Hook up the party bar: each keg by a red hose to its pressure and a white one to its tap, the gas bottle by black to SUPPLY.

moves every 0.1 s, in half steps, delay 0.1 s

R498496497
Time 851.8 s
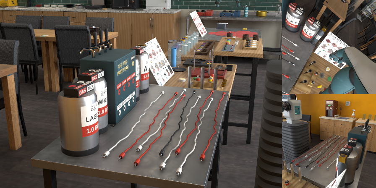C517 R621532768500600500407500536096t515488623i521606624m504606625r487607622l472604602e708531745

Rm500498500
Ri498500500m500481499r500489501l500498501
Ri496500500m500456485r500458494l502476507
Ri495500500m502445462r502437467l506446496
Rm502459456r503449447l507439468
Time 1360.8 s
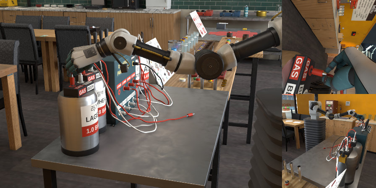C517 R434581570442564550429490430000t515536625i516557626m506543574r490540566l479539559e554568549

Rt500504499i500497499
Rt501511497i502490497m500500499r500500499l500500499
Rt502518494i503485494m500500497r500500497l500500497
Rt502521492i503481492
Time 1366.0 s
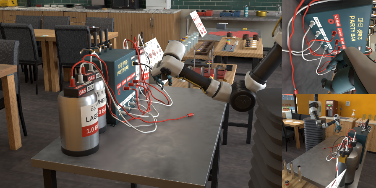C517 R528610634543574552418507557011t515528624i515565625m506544574r490541566l478539559e598606579

R571572573511532495500
R570576568509530496500
R570582564509526499500
R561580555507522503500
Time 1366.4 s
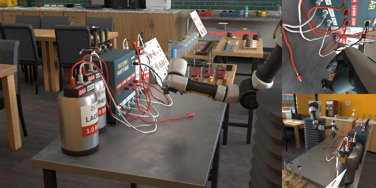C517 R544627650557568546434504575011t515528624i515565625m506544574r490541566l478539559e609606588

R555576545503520505500
R539558529502514506500
R524538518501508504500
R512516507
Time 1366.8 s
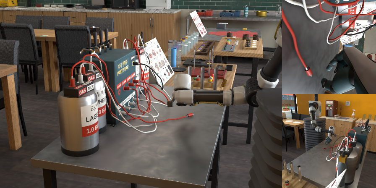C517 R554642659560569540444501583011t515528624i515565625m506544574r490541566l478539559e614606591

R504502499500502500500
hold
hold
hold
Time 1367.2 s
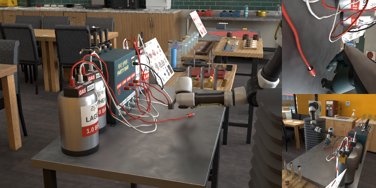C517 R555644659560569539445500584011t515528624i515565625m506544574r490541566l478539559e614606591

hold
R499496498
hold
R499498498
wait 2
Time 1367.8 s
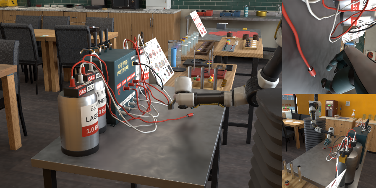C517 R555644659560569539445500584011t515528624i515565625m506544574r490541566l478539559e613606590

hold
R506516501
R509536506501500502500
R509542506
R505536504
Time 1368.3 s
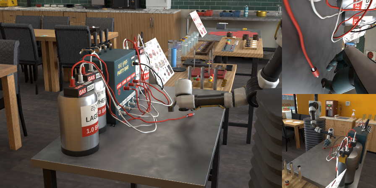C517 R556649660560570539445500584011t515528624i515565625m506544574r490541566l478539559e614606590

R503528501
R501518497
R501508497
hold
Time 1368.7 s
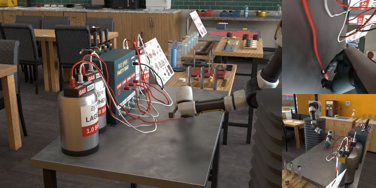C517 R556655661560570539445500584011t515528624i515565625m506544574r490541566l478539559e612607588

hold
Rt500504500i500497500
hold
Rt500504500i500496500
Rt500504500i500496500
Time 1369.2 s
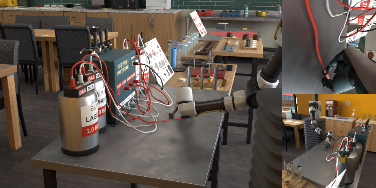C517 R556656661560570539445500584006t515532624i515563625m506543574r490541566l478539559e612607588

Rt500504500i500496500
Rt501500500i500499500
Rt501505498i501494498m500500499r500500499l501501499
Rt501512496i502488496m500500497r500500497l501501498
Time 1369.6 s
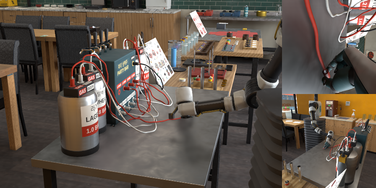C517 R556656661560570539445500584004t515533624i515561625m506544574r490541566l479539559e612607588

Rt502516495i503485495l501500497
R501488497t501515495m500500497r500500497l501500497
R501480497t501513496i502488496m500500497r500500497
R502470499t501510497i501490497m500500497l500500498
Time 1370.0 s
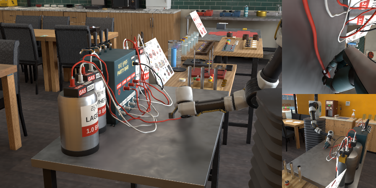C517 R556654661560570540445500584002t515534624i517560625m507544570r490540562l479539556e613607589

R502466499t501506498i500494498m500500497r500500497l500500498
R501476497m500500497l500500498
R501488497m500500497r500501497l500501498
Rm500500497
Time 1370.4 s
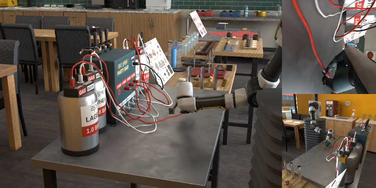C517 R556650661560570539445500584003t515534624i516560625m507544567r490541559l479540553e614606590

hold
R500492500m500501498r500501499l500501499
R499474498499498496500t501508498i501493498r500501499
R495452496501492490500l500501499
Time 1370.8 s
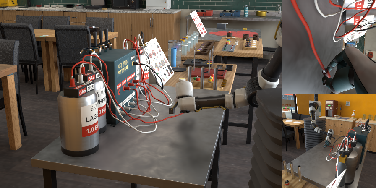C517 R556648661561569540445501583004t515534624i516560625m507545564r490542557l478541552e614606590

R480424492501480480500m500500499r500501499l500501499
R467402486499470469500
R456388481499464467500
R449386479498460468500
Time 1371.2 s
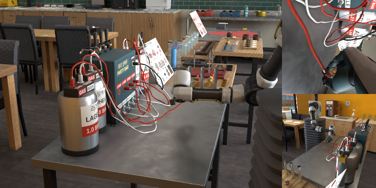C517 R550628659563557552431513571004t515534624i516560625m507545563r490543556l478542551e611604592

R446388476497458471500
R446390476498458472500
R446390474501458473500
R448392472501456473500
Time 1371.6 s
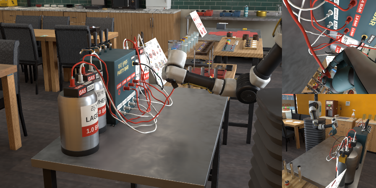C517 R538605655555545570417530547003t515534624i516560625m507545563r490543556l478542551e601602591

R447398471500456476500
R451410473501460480500
R462434480503470486500
R476456485502480492500
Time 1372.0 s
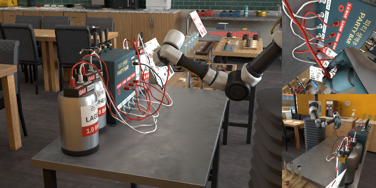C517 R526586650539537584412542522003t515534624i516560625m507545563r490543556l478542551e590598588

R489478491499490496500
R498490497
hold
R503496498501500502500
